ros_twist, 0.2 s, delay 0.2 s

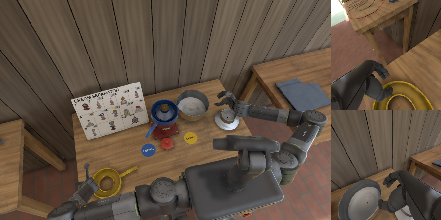R 519 -230 990, 42 49 -76, 77 -64 0, 44, tips 15 17 124, 24 76 125, 6 76 125, -10 41 66, -21 39 59. L 253 590 800, 27 -25 -93, -10 -97 23, 29, tips 15 -24 124, 23 -68 125, 6 -69 125, -10 -41 66, -22 -39 60. Base. Camera -133 263 2040, 52 -14 -84, -23 -97 1

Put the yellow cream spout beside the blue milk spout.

right_twist: {linear: {x: 0.002, y: 0.001, z: -0.001}, angular: {x: 0.00, y: 0.00, z: 0.00}}
right_gripper: {position: 0.044}
right_thumb: {thumb_x: 0.000, thumb_y: 0.000, thumb_z: 0.000}
right_index: {index_x: 0.000, index_y: 0.000, index_z: 0.000}
right_middle: {middle_x: 0.000, middle_y: 0.000, middle_z: 0.000}
right_ring: {ring_x: 0.000, ring_y: 0.000, ring_z: 0.000}
right_little: {little_x: 0.000, little_y: 0.000, little_z: 0.000}
left_twist: {linear: {x: 0.005, y: -0.001, z: -0.060}, angular: {x: 0.00, y: 0.00, z: -0.02}}
left_gripper: {position: 0.017}
left_thumb: {thumb_x: 0.000, thumb_y: -0.009, thumb_z: 0.000}
left_index: {index_x: 0.000, index_y: 0.012, index_z: 0.000}
left_middle: {middle_x: 0.000, middle_y: 0.020, middle_z: 0.000}
left_ring: {ring_x: 0.000, ring_y: 0.000, ring_z: 0.000}
left_little: {little_x: 0.000, little_y: 0.000, little_z: 0.000}
cmd_vel: {linear: {x: 0.000, y: 0.000}, angular: {z: 0.00}}
